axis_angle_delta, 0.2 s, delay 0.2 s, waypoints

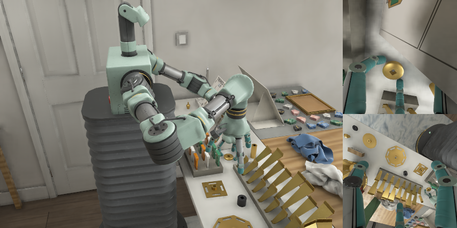R 336 -453 371, 0 0 -100, 0 100 0, 142, tips 0 -82 147, 71 41 147, -71 41 147. L 501 3 15, 0 0 -100, 65 76 0, 70, tips 0 43 147, 37 -21 147, -37 -21 147. Base. Camera 40 -1212 969, 11 87 -49, 99 -14 -3

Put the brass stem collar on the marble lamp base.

right position: 0.0 0.0 0.0; rotation: -0.54 0.81 0.23 0.2
left position: 0.0 0.0 -0.1; rotation: -0.25 -0.88 -0.39 0.1; gripper: 5.9; thumb: 0.0 -0.5 0.0; index: -0.9 0.5 0.0; middle: 0.4 0.2 0.0
base: 0.0 0.0 0.0
